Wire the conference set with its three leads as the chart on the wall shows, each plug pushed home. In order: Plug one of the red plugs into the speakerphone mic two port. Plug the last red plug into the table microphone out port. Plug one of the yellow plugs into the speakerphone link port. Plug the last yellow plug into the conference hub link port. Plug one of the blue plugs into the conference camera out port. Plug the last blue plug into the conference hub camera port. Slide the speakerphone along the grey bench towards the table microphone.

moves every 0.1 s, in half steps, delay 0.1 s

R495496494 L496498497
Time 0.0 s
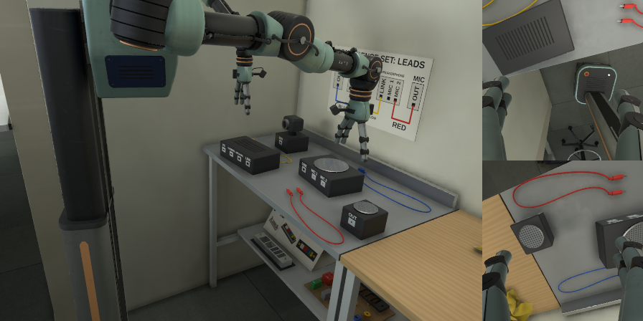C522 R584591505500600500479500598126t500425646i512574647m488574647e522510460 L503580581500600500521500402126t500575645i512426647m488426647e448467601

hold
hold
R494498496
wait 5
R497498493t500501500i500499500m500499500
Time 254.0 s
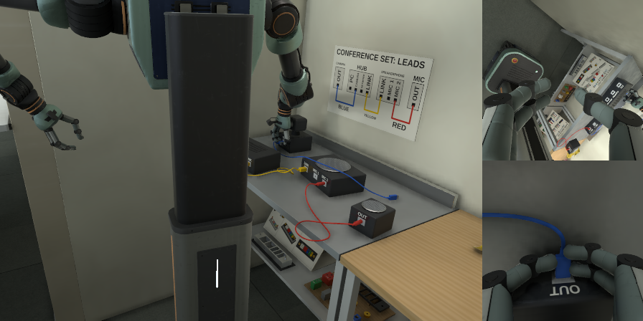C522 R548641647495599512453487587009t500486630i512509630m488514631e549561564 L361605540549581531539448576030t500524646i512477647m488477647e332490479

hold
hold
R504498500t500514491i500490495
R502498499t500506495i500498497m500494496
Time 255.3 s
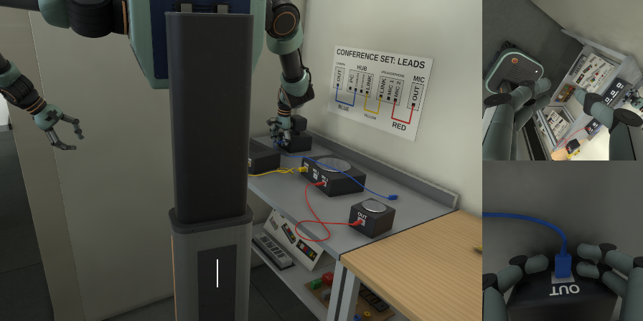C522 R548641647495599512453487587031t500475629i512523631m488523630e549561563 L361605540549581531539448576030t500524646i512477647m488477647e332490479

R499496498
hold
R501498497
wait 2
R496482497
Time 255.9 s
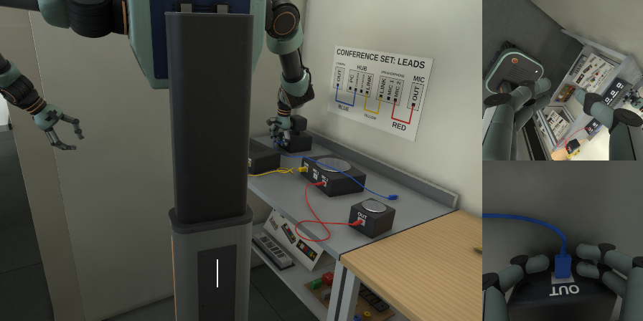C522 R547641647495599512453487587030t500476629i512523631m488523630e549562563 L361605540549581531539448576030t500524646i512477647m488477647e332490479

R493462494
R492442493497500499500
R489428492493500499500
R489414496489500496500
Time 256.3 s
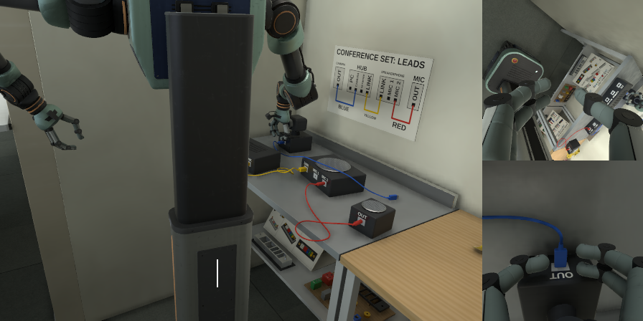C522 R546632646496599511453488587030t500476629i512523631m488523630e552562561 L361605540549581531539448576030t500524646i512477647m488477647e332490479

R493408499484500494500
R495426498486500493500
R496450497489500496500
R501474497
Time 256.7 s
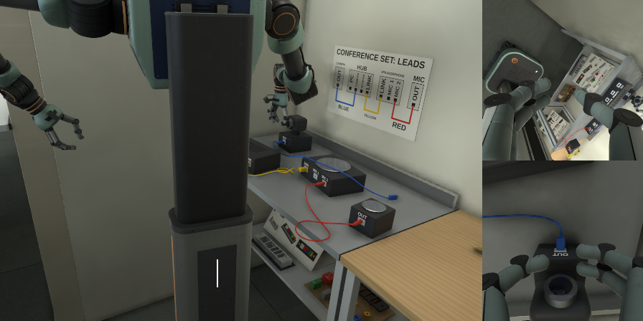C522 R544615645500600502453498588030t500476629i512523631m488523630e552559564 L361605540549581531539448576030t500524646i512477647m488477647e332490479

hold
hold
R501498497
R499490498t500503500i500496500m500496500
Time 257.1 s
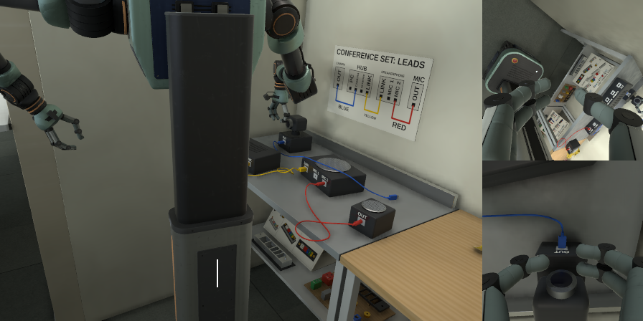C522 R544613645500600500453500588030t500476629i512523631m488523630e552558566 L361605540549581531539448576030t500524646i512477647m488477647e332490479

R499450498t500504500i500495500m500495500
R502414499t500504500
R503436496t500503499i500498499m500498499
R501476497t500501500i500499500m500499500
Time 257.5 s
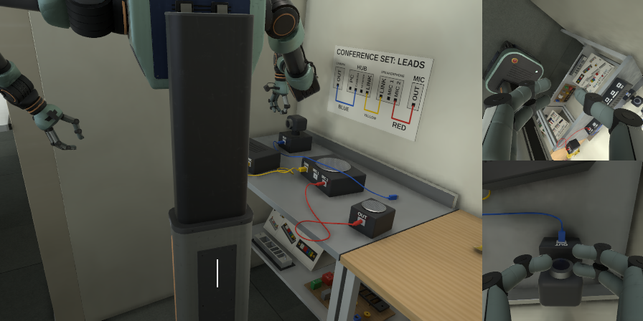C522 R544602646500600501453499588022t500480629i512519630m488519630e554556567 L361605540549581531539448576030t500524646i512477647m488477647e332490479

Rt500502499i500497499m500497499
Rt500506497i500493498m500493498
Rt500500501i500500501m500500501
R501498497t500498501i500502501
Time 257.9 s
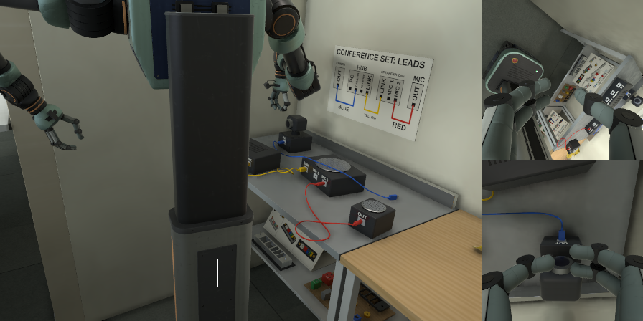C522 R544601645500600500453500588014t500484628i512514629m488515629e555555567 L361605540549581531539448576030t500524646i512477647m488477647e332490479

B498500496
B491499484
Rm500501500 B482498468
B473497453
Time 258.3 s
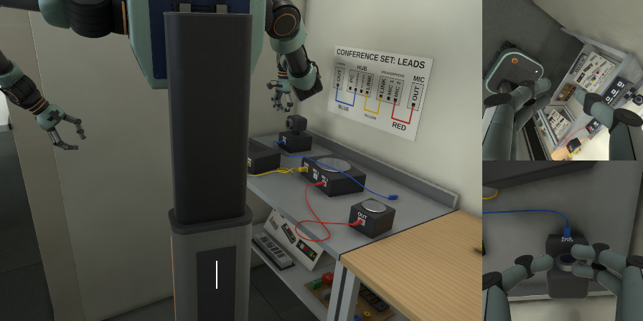C522 R549601642500600500455500589020t500481629i512517630m488518631e557555564 L363605542550581529541448575030t500524646i512477647m488477647e333490481

B467497441
B463497434
B462498431
B464498435
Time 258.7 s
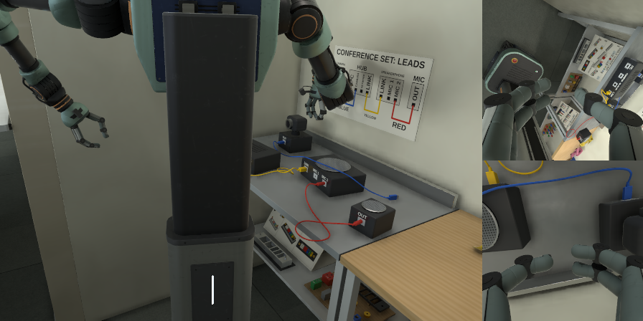C522 R583601611500600500472500596020t500481629i512518630m488518631e575555537 L382605547554581520554448566030t500524646i512477647m488477647e339490491

B469498444
B475498455
B484498470
B493499486
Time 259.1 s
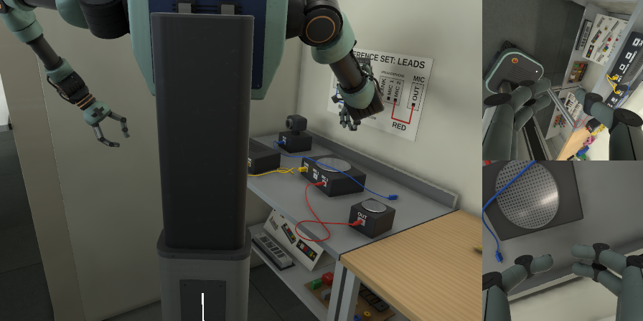C522 R607601581500600501487499599020t500481629i512517630m488518631e588555507 L398604548557581511563448557030t500524646i512477647m488477647e349489502

hold
hold
hold
hold
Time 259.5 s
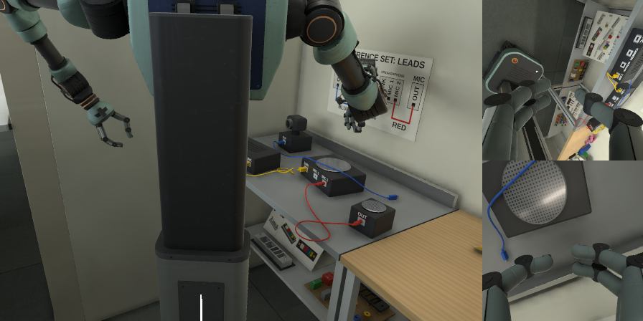C522 R608601580500600500488500599020t500481629i512518630m488518631e589555503 L399605549557581510564448556030t500524646i512477647m488477647e350489503

hold
hold
hold
hold
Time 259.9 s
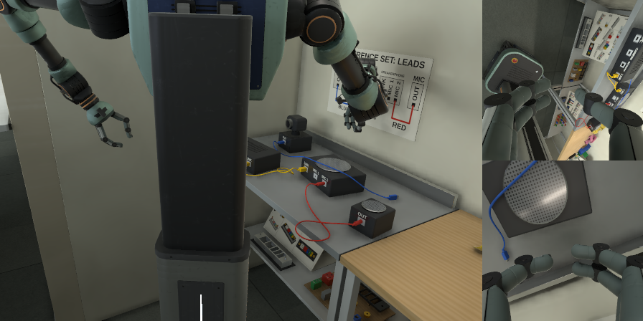C522 R608601579500600500488500599020t500481629i512518630m488518631e589555502 L399605549557581511564448556030t500524646i512477647m488477647e350490503

hold
R511520481497498499500
R524542462493496499500
R537560443488496499500
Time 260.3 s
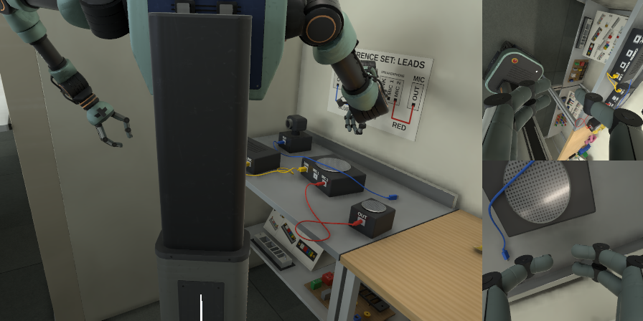C522 R610604577500600498487502599020t500481629i512518631m488518631e590556501 L399605549557581511564448556030t500524646i512477647m488477647e350490503

R544570433488496499500
R548574424488494497500
R548572420486494498500
R547568416486494498500
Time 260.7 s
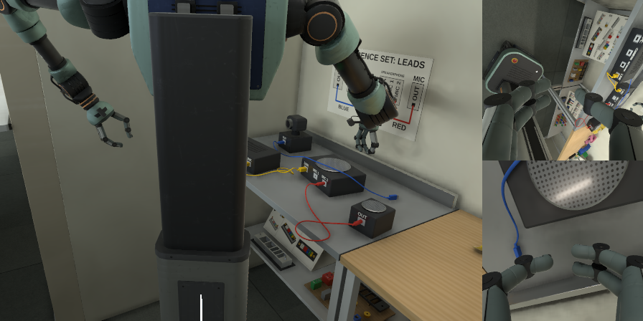C522 R619619562502599489484511598020t500481629i512518631m488518631e593557494 L399605549557581511564448556030t500524646i512477647m488477647e350490503

R548562413488494497500
R549558411488494497500
R547552412488494497500
R536536430490496498500
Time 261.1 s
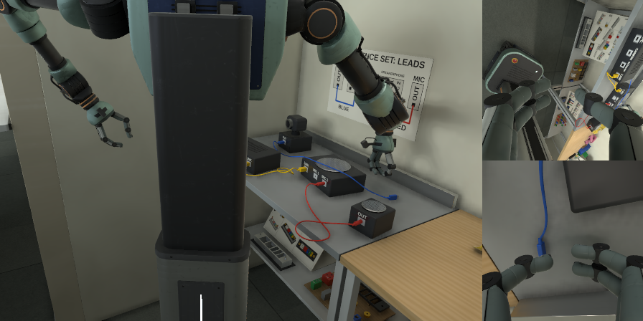C522 R630633544504598479480521596020t500481629i512518631m488518631e596557485 L399605549557581511564448556030t500524646i512477647m488477647e350490503

R524522451492496497500
R511508477
hold
hold
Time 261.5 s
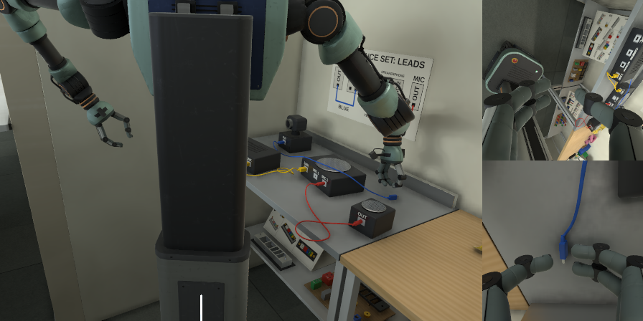C522 R634637535506597475478526594020t500481629i512518631m488518631e597557481 L399605549557581511564448556030t500524646i512477647m488477647e350490503

hold
R500512500497500499500
R501524502496500500500t500504499i500498499m500497499
R499530503496500500500t500503500i500498500m500497500
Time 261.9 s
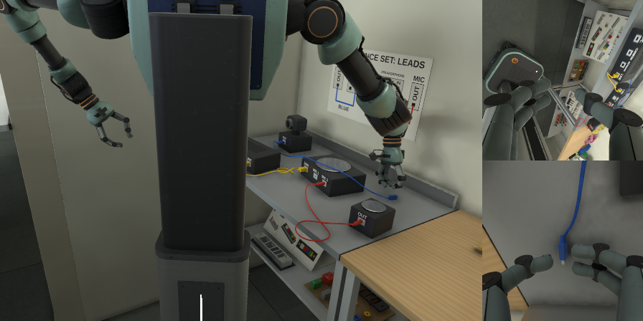C522 R634639535506596473478527594020t500481629i512518630m488518631e596558483 L399605549557581511564448556030t500524646i512477647m488477647e350490503

R499530503497498499500t500504499i500497499m500497499
R498524501t500499500i500500501m500500501
R500514500t500503499i500497499m500497499
R501508497t500499501i500500501m500500501
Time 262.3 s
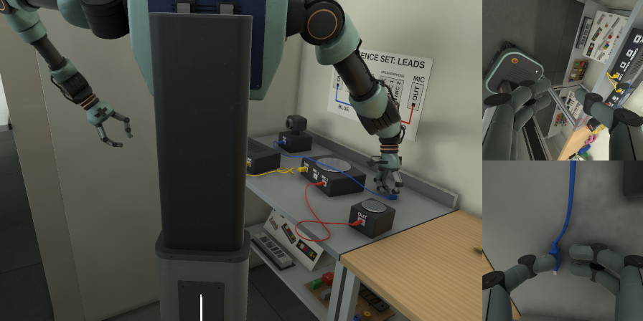C522 R634645536506596472477529593015t500484629i512516630m488516630e593559489 L399605549557581511564448556030t500524646i512477647m488477647e350490503

R501504497
R499502498m500501500
Rt500498502
hold
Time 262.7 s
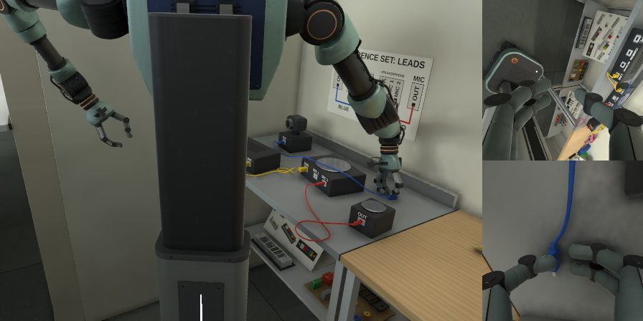C522 R634646536507596472477529593014t500484628i512515631m488515631e592559490 L399605549557581511564448556030t500524646i512477647m488477647e350490503

hold
R500504491t500498502
R502506486t500498503
R503506483
R502508481
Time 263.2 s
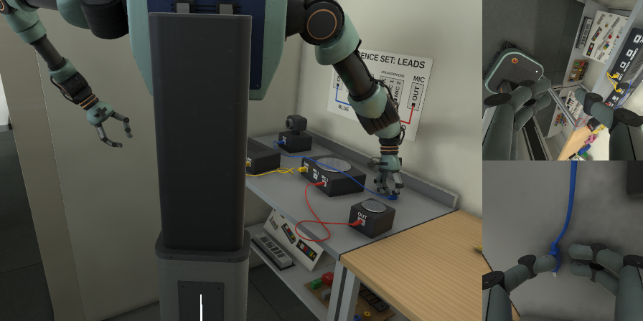C522 R635646535507596472477529593013t500485628i512515631m488515630e592559489 L399605549557581511564448556030t500524646i512477647m488477647e350490503

R504510480t500496504
R504512480t500495505
R505514482504502503500t500494506
R503516483511502504500
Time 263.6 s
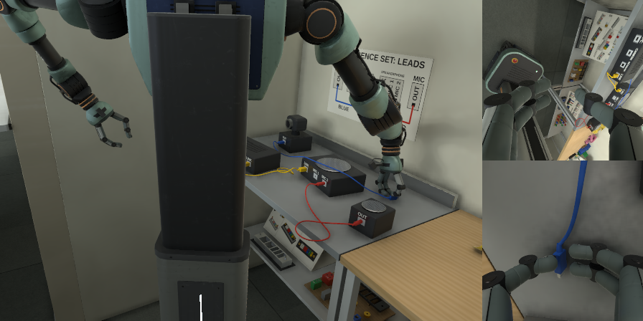C522 R635646533507596472477529593013t500485627i512515631m488515630e593559487 L399605549557581511564448556030t500524646i512477647m488477647e350490503

R503514488520500504500t500499502
R504506489527500505500t500502498
R503506488533500509500t500503497i500501500
R501506488533500509500m500501501
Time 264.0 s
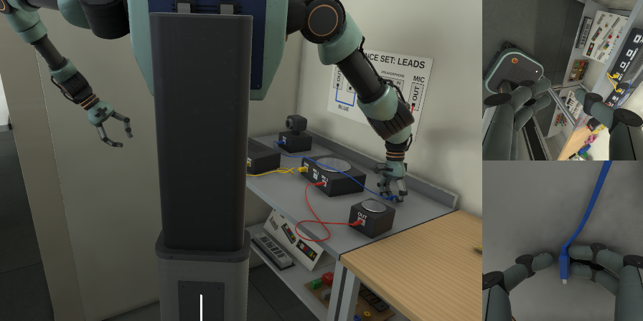C522 R636649531504599485477516596017t500481632i512515630m488515630e597558477 L399605549557581511564448556030t500524646i512477647m488477647e350490503

R500504491522500505500
Ri500501501
hold
Ri500501501
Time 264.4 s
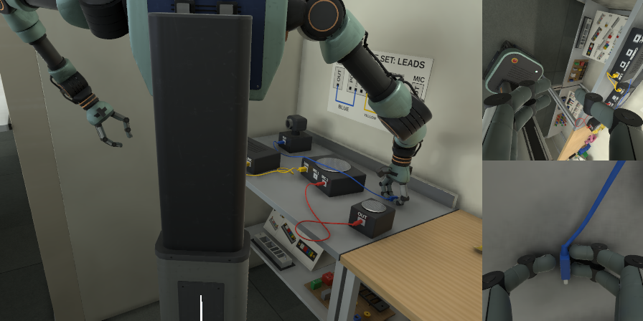C522 R636649530500600501477499597015t500484629i512515630m488516630e601555468 L399604549557581511564448556030t500524646i512477647m488477647e350490503

R499500498
R501494497
R500484496t500500501i500501501m500501501
R500474496501500502500
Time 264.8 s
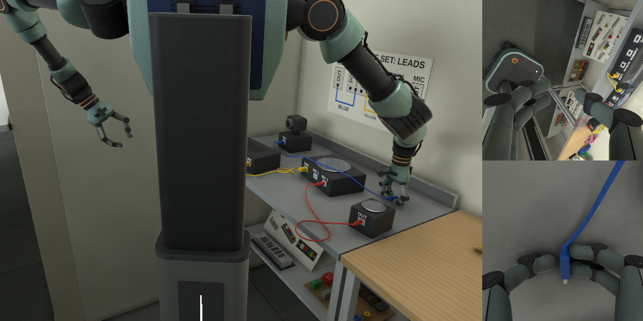C522 R636649530500600501477499597015t500483629i512516631m488516631e601555468 L399605549557581511564448556030t500524646i512477647m488477647e350490503

R500466496505500502500
R499464489520500506500i500499500m500500499
R498466486535500508500
R498472486533502509500
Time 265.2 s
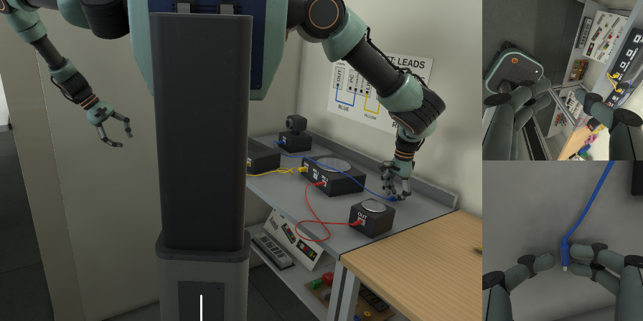C522 R636643529498600507477493597016t500483630i512516631m488516631e607548461 L399605549557581511564448556030t500524646i512477647m488477647e350490503

R498480492525502506500
R499490498512500503500
hold
hold
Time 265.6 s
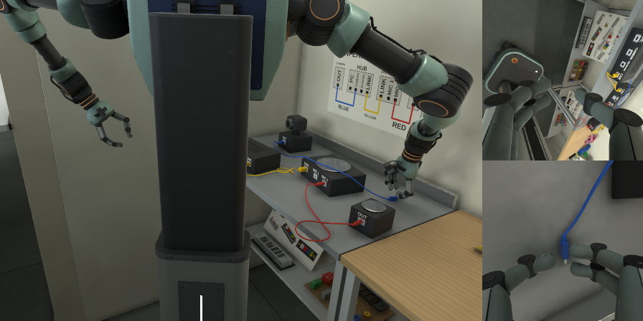C522 R636639528495597525478475594015t500483630i512515631m488516630e613536454 L399604549557581511564448556030t500524646i512477647m488477647e350490503

hold
hold
R500498496
R500498496
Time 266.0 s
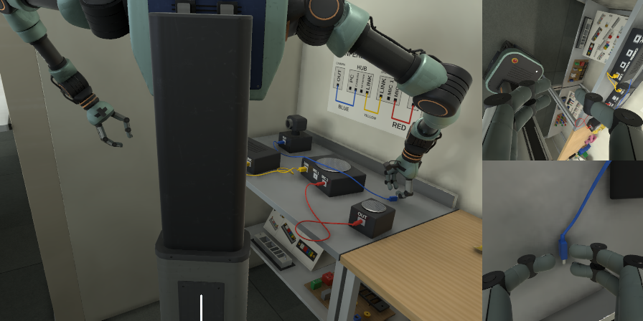C522 R635639528494597525478475594015t500483630i512515631m488516630e613536454 L399605549557581511564448556030t500524646i512477647m488477647e350490503

R500498496
hold
hold
hold
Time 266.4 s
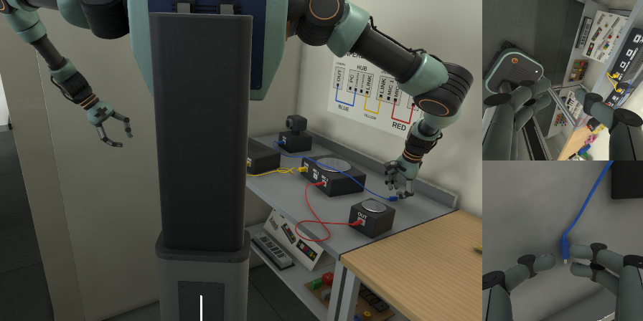C522 R636639528494597525478475594015t500483630i512515631m488516630e613536454 L399604549557581511564448556030t500524646i512477647m488477647e350490503

R498514496505502502500
R497530495508506503500
R498530496
R499522498502502499500
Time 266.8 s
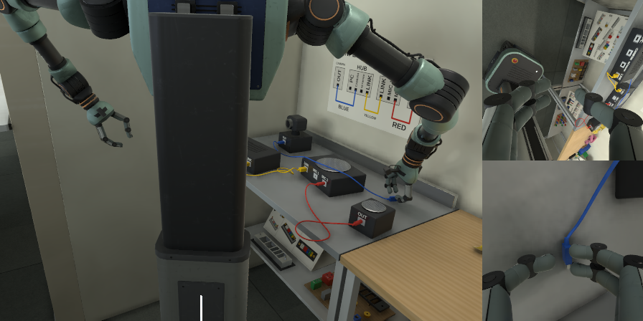C522 R635643528494596528481471594015t500483630i512515631m488516630e611539453 L399604549557581511564448556030t500524646i512477647m488477647e350490503

R499514498
R499508498
R499504498
Rm500500501
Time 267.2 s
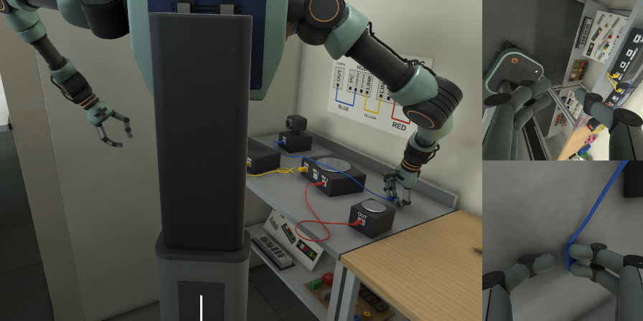C522 R635646528494596528481471594015t500483630i512515631m488516629e609543454 L399604549557581511564448556030t500524646i512477647m488477647e350490503

hold
Rm500500502
R499500498
R499502503t500500499
R497504508m500500502
R496506511m500501503
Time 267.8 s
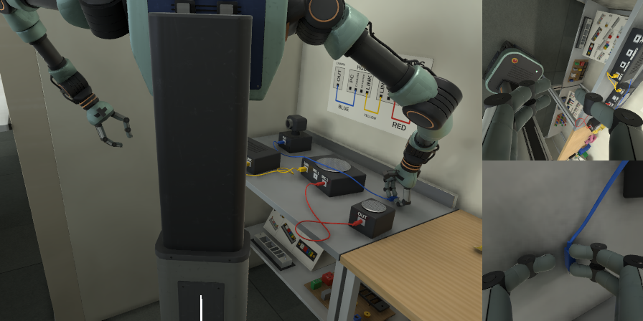C522 R635646528494596528481471594015t500483630i512515631m488515629e608544454 L399604549557581511564448556030t500524646i512477647m488477647e350489503

R496506511
R498508510m500505505
R498510510m500506506
R499512507m500506505
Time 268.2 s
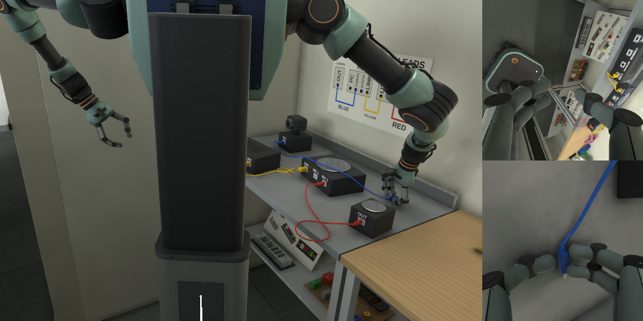C522 R635646531495596529481471594014t500483629i512515631m488513628e607546456 L399604549557581511564448556030t500524646i512477647m488477647e350489503

R497510508m500501501
R499504507490500498500m500499498
R497506508480500496500t500500501m500498498
R497508508471502494500
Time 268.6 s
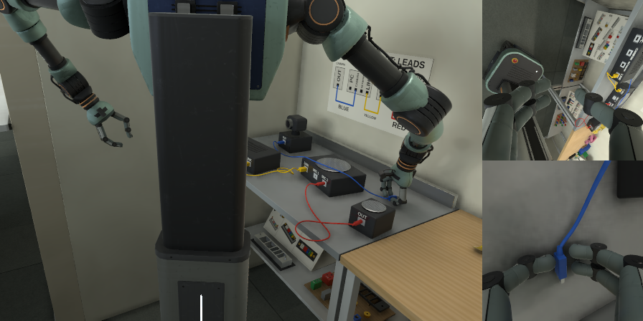C522 R634648532495597525480474595016t500484629i512515631m488517632e605549458 L399604549557581511564448556030t500524646i512477647m488477647e350490503

R499508507468502493500m500499499
R500504504479500497500
Rt500499502
hold
